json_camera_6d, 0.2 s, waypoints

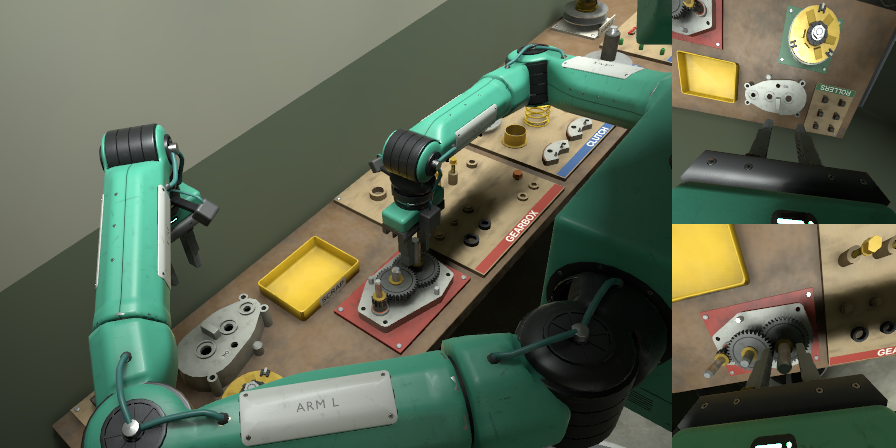R 140 48 1125, 11 74 66, 68 -54 49, 35. L -228 65 941, 10 73 68, -64 57 -51, 34. Base. Camera 880, -10 -73 -67
{"right": {"position": [0.140, 0.048, 1.125], "rotation": [-0.721, -0.402, 0.565, 0.685, -0.540, 0.489], "gripper": 0.035}, "left": {"position": [-0.228, 0.065, 0.941], "rotation": [0.760, 0.381, -0.526, -0.642, 0.569, -0.514], "gripper": 0.034}, "base": [0.000, 0.000, 0.000]}

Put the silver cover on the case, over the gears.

{"right": {"position": [0.136, 0.021, 1.104], "rotation": [-0.721, -0.402, 0.564, 0.684, -0.540, 0.489], "gripper": 0.035}, "left": {"position": [-0.228, 0.094, 0.992], "rotation": [0.782, 0.360, -0.508, -0.615, 0.579, -0.536], "gripper": 0.025}, "base": [0.000, 0.000, 0.000]}
